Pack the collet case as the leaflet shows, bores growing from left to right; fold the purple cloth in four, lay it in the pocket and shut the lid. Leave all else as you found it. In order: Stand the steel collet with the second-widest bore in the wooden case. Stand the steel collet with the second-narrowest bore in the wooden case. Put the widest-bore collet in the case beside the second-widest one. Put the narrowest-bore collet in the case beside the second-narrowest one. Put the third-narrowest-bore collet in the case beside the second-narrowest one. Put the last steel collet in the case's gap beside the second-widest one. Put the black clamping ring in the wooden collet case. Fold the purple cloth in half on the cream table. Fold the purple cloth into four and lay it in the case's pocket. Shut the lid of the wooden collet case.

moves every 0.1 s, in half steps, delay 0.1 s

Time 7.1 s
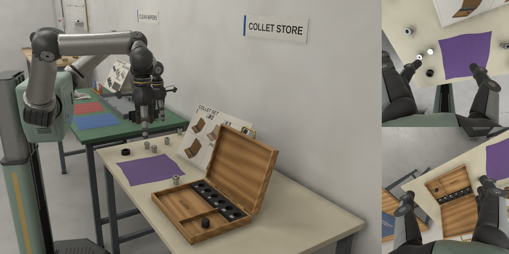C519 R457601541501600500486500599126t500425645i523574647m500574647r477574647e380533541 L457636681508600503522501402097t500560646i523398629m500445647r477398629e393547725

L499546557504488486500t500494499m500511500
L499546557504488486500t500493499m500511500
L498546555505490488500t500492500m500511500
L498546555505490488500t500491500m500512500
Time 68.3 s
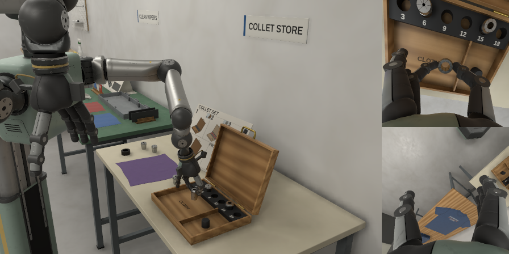C519 R437564405500600499528500596126t500425645i523574647m500574647r477574647e368496436 L499672549521597514561498421026t500523644i523421645m500479646r477418644e473566603

L514498403512520484500
L512498423510518486500
L507498450507512489500
L503498476503506495500
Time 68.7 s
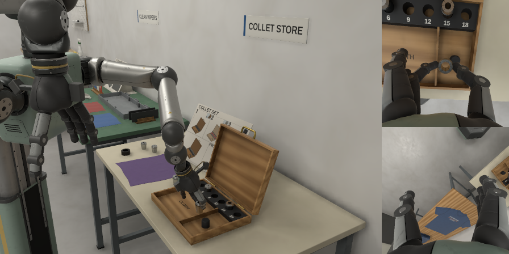C519 R437564404501600500528500596126t500425645i523574647m500574647r477574647e368496436 L503672528535592519547500412026t500523644i523421645m500479646r477418644e470568577

hold
hold
L499498504499500498500
hold
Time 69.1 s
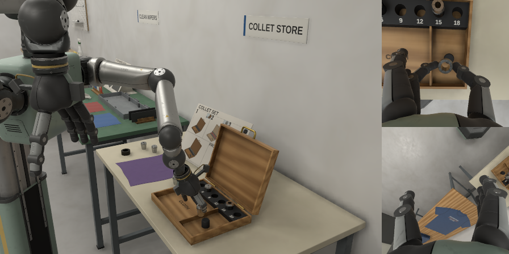C519 R437564405501600500528500596126t500425645i523574647m500574647r477574647e368496436 L504672525537591519545500411026t500523644i523421645m500479646r477418644e468569573

L498496501
B502496504
B505489511
B510480521
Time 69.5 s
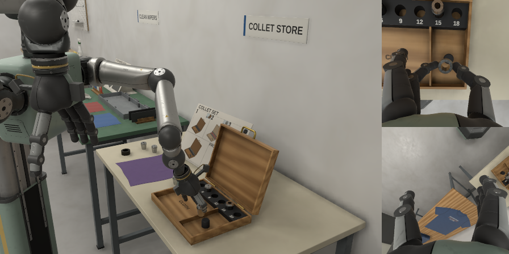C519 R438564405501600500527500596126t500425645i523574647m500574647r477574647e368496436 L504672525538591519545500411026t500523644i523421645m500479646r477418644e468569573

B514471530
B519463538
B522456546
B526451552
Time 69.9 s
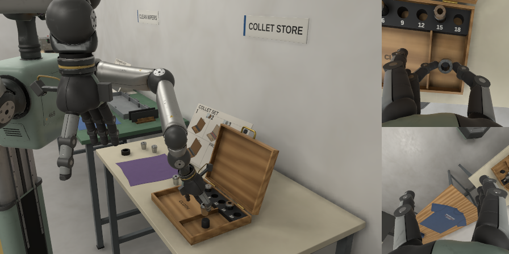C519 R453564400501600499519500598126t500425645i523574647m500574647r477574647e381496425 L508672526536591522553500415026t500523644i523421645m500479646r477418644e468569570

B528447556
B530445559
B530444561
B531443562
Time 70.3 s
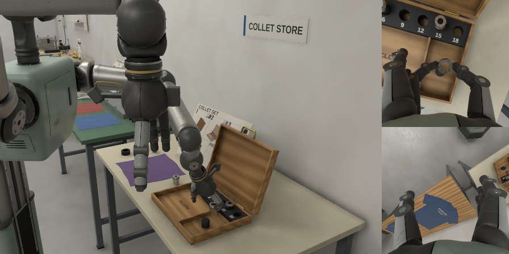C519 R483564393501600500502500600126t500425645i523574647m500574647r477574647e408496406 L516672526532590528567500425026t500523644i523421645m500479646r477418644e470569564

B531443561
B530445558
B526450553
B523455548
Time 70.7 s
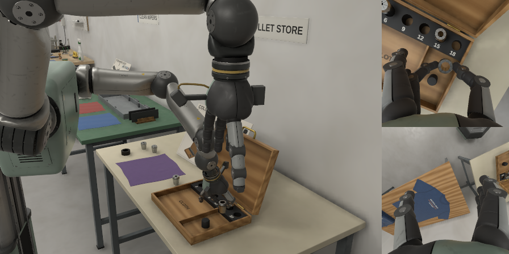C519 R517564392501600500483500599126t500425645i523574647m500574647r477574647e441496391 L525672530526591534579500439026t500523644i523421645m500479646r477418644e472569558

B520462541
B516469534
B512477525
B507486515
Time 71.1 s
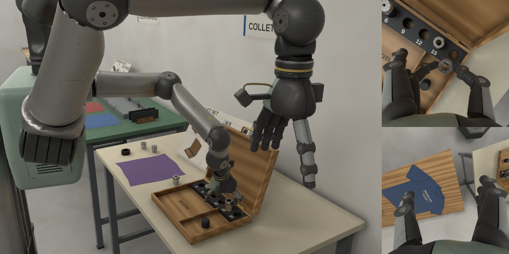C519 R541564396501600500471500596126t500425645i523574647m500574647r477574647e465496385 L531672533521591537586500450026t500523644i523421645m500479646r477418644e474569555

B503494506
hold
hold
hold
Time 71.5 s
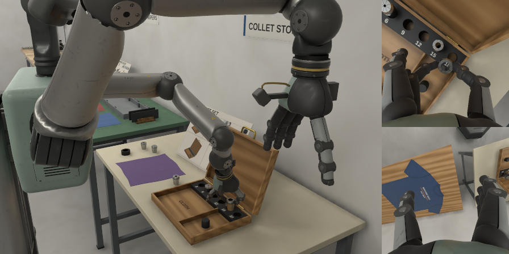C519 R546564397501600500468500595126t500425645i523574647m500574647r477574647e470496384 L532672534520591537588500452026t500523644i523421645m500479646r477418644e475569554

hold
hold
hold
L496498501
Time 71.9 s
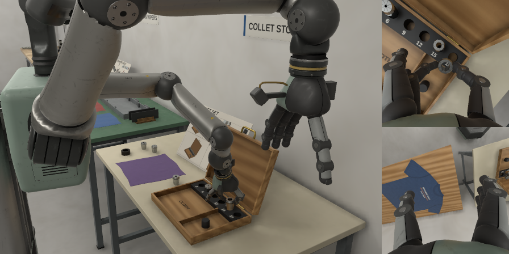C519 R546564397501600500468500595126t500425645i523574647m500574647r477574647e470496384 L532672534520591537588500452026t500523644i523421645m500479646r477418644e475569553

hold
hold
L506498498500502500500
L517502495500504500500
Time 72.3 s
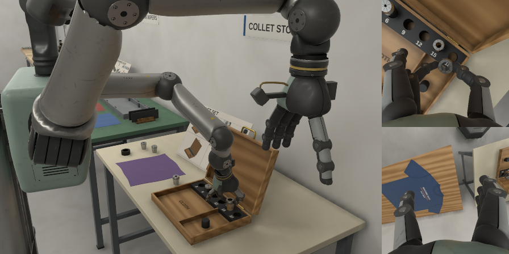C519 R545564397501600500468500595126t500425645i523574647m500574647r477574647e470496384 L532672534520591537588500452026t500523644i523421645m500479646r477418644e475569554

L523510501
L524516509
L519514513
L512510513
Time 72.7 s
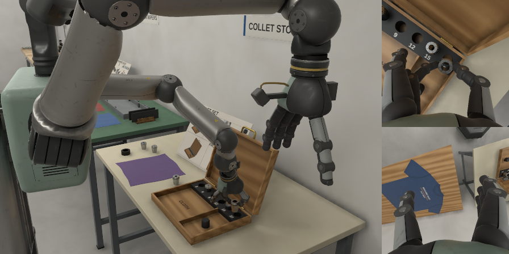C519 R546564397501600500468500595126t500425645i523574647m500574647r477574647e470496384 L537674534521591537587500451026t500523644i523421645m500479646r477418644e476571550

L506504506
hold
hold
hold
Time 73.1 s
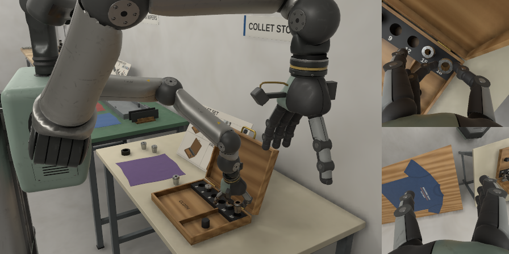C519 R545564397501600500468500595126t500425645i523574647m500574647r477574647e470496384 L539676535521591537587500451026t500523644i523421645m500479646r477418644e476573549

hold
L497498503
L495500506
hold
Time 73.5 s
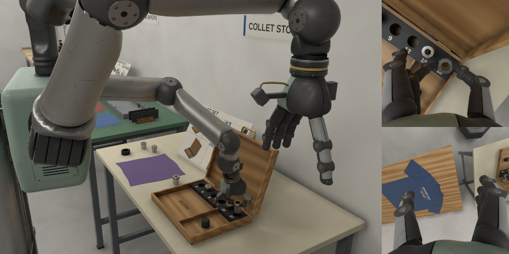C519 R546564397501600500468500595126t500425645i523574647m500574647r477574647e470496384 L539676536521591537587500451026t500523644i523421645m500479646r477418644e476573549

Lt500487496m500524490r500501500
hold
hold
L497506499t500486496m500523490r500503501
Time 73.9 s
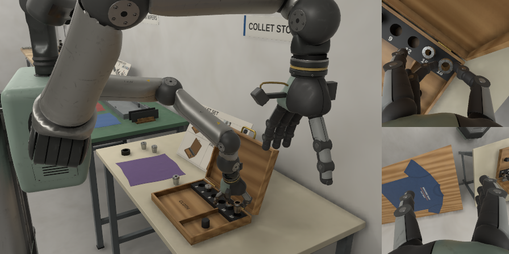C519 R546564397501600500468500595126t500425645i523574647m500574647r477574647e470496384 L539676536521591537587500451026t500523645i523421645m500479646r477419644e476573550

L499516496
L499520496
L498520501
L497520503
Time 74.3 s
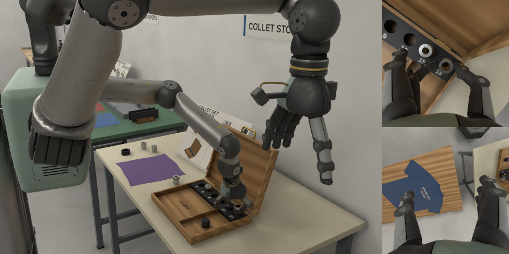C519 R546564397501600500468500595126t500425645i523574647m500574647r477574647e470496384 L539680535521591537587500451026t500523645i523421645m500480646r477421645e476575548

L496518501t500489497m500517494
L496512501t500496499m500506498
L496504501t500501500m500499500
hold
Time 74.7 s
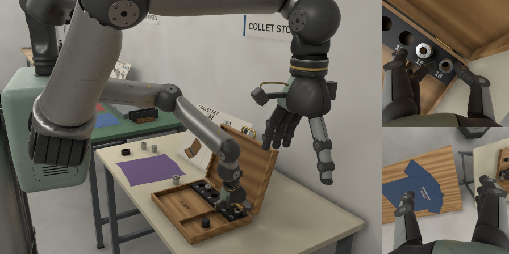C519 R546564397501600500468500595126t500425645i523574647m500574647r477574647e470496384 L539684535521591537587500451028t500524645i523421645m500479646r477422645e476578547

Lt500501500
Lt500501500m500499500
Lt500503500m500497500
Lt500506500i500492496m500494500r500492496
Li500486492r500486492
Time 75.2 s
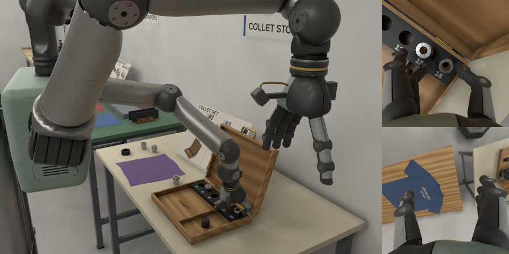C519 R546564397501600500468500595126t500425645i523574647m500574647r477574647e470496384 L539684535521591537587500451033t500527645i523420645m500476646r477421645e476578547

L498498501t500503499i500487492r500486492
L498492501i500490493r500487491
L498476501t500501500i500491493m500498500r500490492
L493456504i500491493r500492493
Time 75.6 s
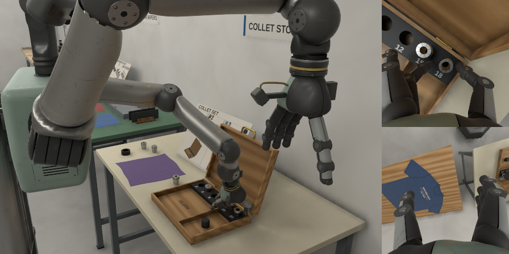C519 R546564397501600500468500595126t500425645i523574647m500574647r477574647e470496384 L539683535521591537587500451041t500531645i523406636m500472646r477405635e476578547

L476442516499498498500r500495496
L455444531500494500500t500501500m500498500r500498499
L433468548500490500500t500501500r500499500
L416490560500488500500i500499499r500499499
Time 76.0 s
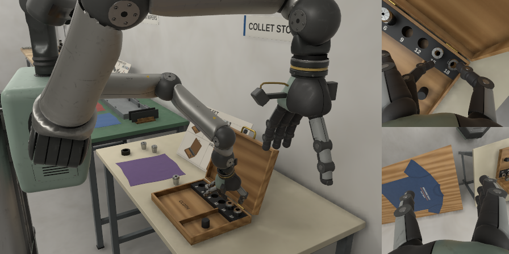C519 R546564397501600500468500595126t500425645i523574647m500574647r477574647e470496384 L533672540520590537588500453044t500532645i523398630m500470646r477398630e474570555

L410500568498486501500
L413500571498486501500
L421500575501488502500r500498498
L429500581501488502500r500498498e458486568
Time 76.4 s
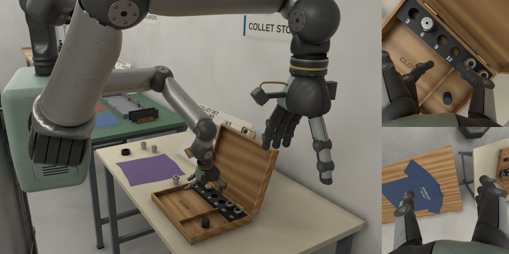C519 R545564397501600500468500595126t500425645i523574647m500574647r477574647e470496384 L514672555517591539592499462046t500532645i523398629m500469646r477401632e467567574

L436500589500486500500
L441500594500486500500
L446500596501486502500r500498498
L451500599500488500500
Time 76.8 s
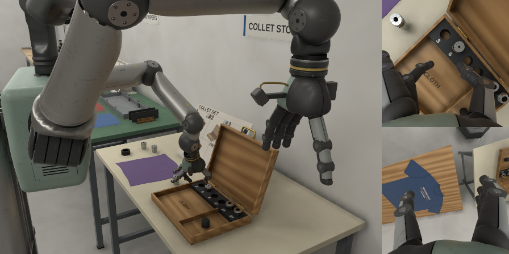C519 R545564397501600500468500595126t500425645i523574647m500574647r477574647e470496384 L501672574512591540596500471046t500532645i523397629m500469646r477402634e455565589

L452500601500488500500
L451498599500488500500r500497498
L453498597500488500500
L451500599500486500500r500496497e439494540
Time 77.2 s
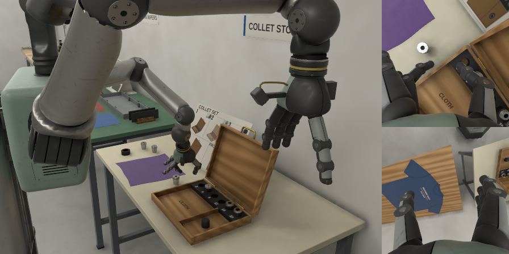C519 R545564397501600500468500595126t500425645i523574647m500574647r477574647e470496384 L491672596509591541598499480046t500532645i523397629m500469646r477402634e440563602

L453500598500486500500r500496496e440498536
Re506500506 L453498597500488500500e429514533
L451498597502488499500r500496497
L449500600502488499500
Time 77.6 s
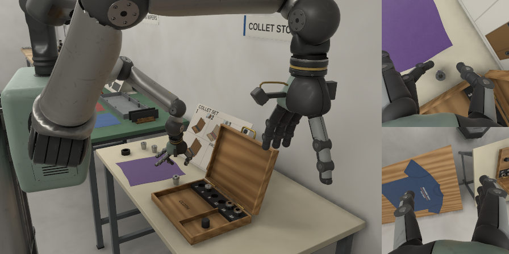C519 R545564397501600500468500595126t500425645i523574647m500574647r477574647e470496384 L481673618504591542600500490046t500532645i523397629m500469646r477401633e424564611

Re508502504 L453498598500488500500e443512518
L453498597500486500500r500499499e444516515
L451500597501486502500e455512512
L451498597502488499500e466504504
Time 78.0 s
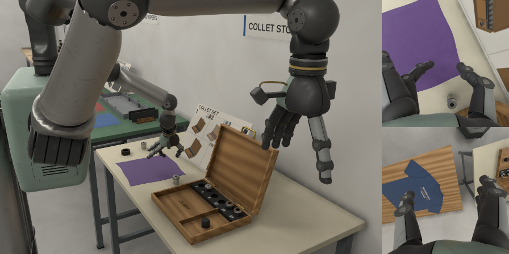C519 R545564398501600500468500595126t500425645i523574647m500574647r477574647e470496384 L470673640500591542600500500046t500532645i523397629m500469646r477397629e410566616

L453498597502488499500
L451498599502488499500
L454498594500488500500
L454498594500488500500
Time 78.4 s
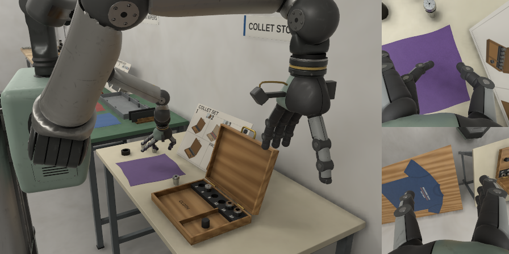C519 R545564398501600500468500595126t500425645i523574647m500574647r477574647e470497384 L460673662496591542600500510046t500532645i523397629m500469646r477397629e403567617

L455496596502488499500
L453496597502488499500
L455496592502488499500
L458498580500488500500
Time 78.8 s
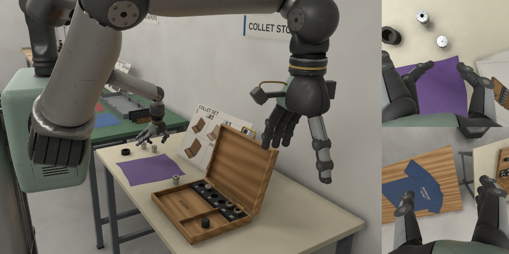C519 R545564398501600500468500595126t500425645i523574647m500574647r477574647e470497384 L451673684492591541598500519046t500532645i523397629m500469646r477397629e403569617

L469496562500492500500
L479494540503494501500
L490496516
L496496501502500499500
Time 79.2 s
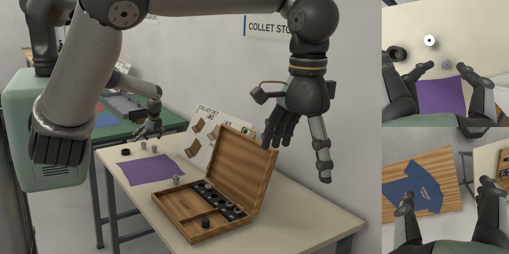C519 R545564398501600500468500595126t500425645i523574647m500574647r477574647e470497384 L445673696490591541597500525046t500532645i523397629m500469646r477397629e409573615

L499496496
hold
hold
hold
L501498496
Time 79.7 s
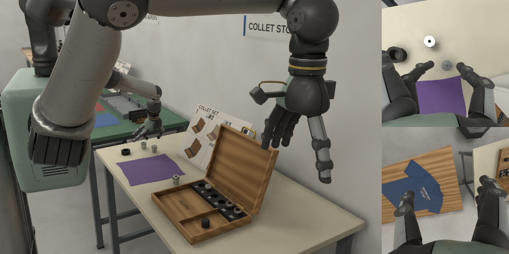C519 R545564398501600500468500595126t500425645i523574647m500574647r477574647e470497384 L445673696490591541597499524046t500532645i523397629m500469646r477397629e409573615

L500498494
L498496494
hold
hold
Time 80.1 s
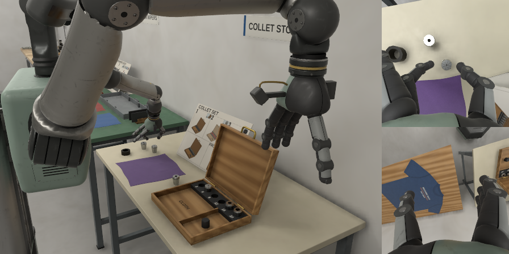C519 R545564398501600500468500595126t500425645i523574647m500574647r477574647e470497384 L445673696490591541597500524046t500532645i523397629m500469646r477397629e409573615

L501510496
L503524495
L506536494
L506544494
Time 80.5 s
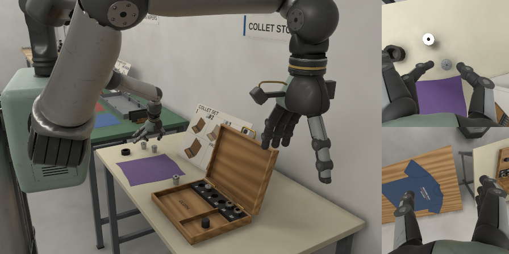C519 R545564398501600500468500595126t500425645i523574647m500574647r477574647e470497384 L446676696490591541597500524046t500532645i523397629m500469646r477397629e411575615

L503540495
L499528496t500498500m500501500
L497516497t500495500m500505500
L497510497t500491500m500508500
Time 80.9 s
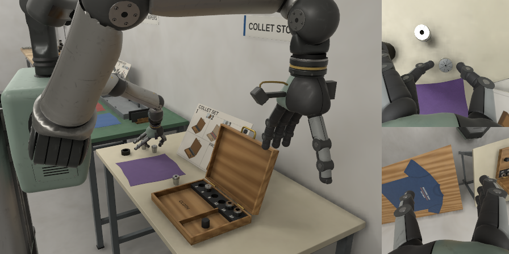C519 R545564398501600500468500595126t500425645i523574647m500574647r477574647e470497384 L447685695490591541597500524045t500532645i523397629m500469646r477397629e415582612

Lt500489500m500510500
Lt500488500m500511500
Lt500499500m500501500
Lt500495498i500502502m500509497r500503502
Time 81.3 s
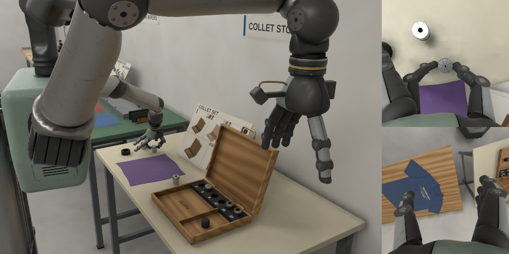C519 R545564398501600500468500595126t500425645i523574647m500574647r477574647e470497384 L447687695490591541597500524029t500524646i523397629m500477647r477397629e416583612

L497498499t500490495i500506505m500518493r500506505
Lt500486494m500521491r500506505
Li500506505r500506505
Lt500485495i500506505m500522492r500506505
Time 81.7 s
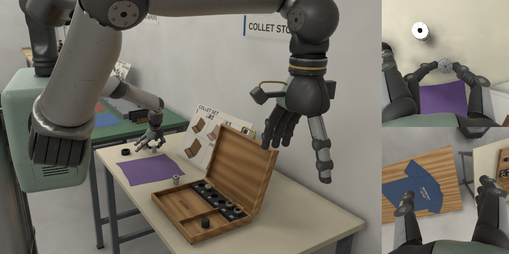C519 R545564398501600500468500595126t500425645i523574647m500574647r477574647e470497384 L447687695490591541597500524027t500523644i523403634m500478646r477403634e416584612

Li500506505r500507505
Li500506504r500507504
L499494496i500504503r500507504
L499492496i500503502r500507504
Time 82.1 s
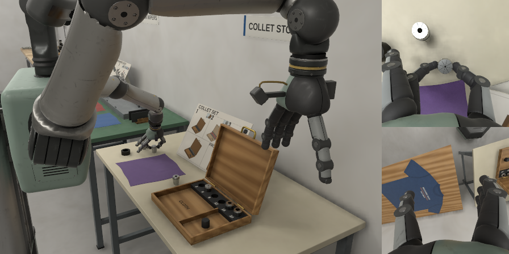C519 R545564398501600500468500595126t500425645i523574647m500574647r477574647e470497384 L447687695490591541597500524027t500523644i523410639m500478646r477412640e416584612

Li500503502r500507504
Li500501501r500506503
hold
Lr500504501
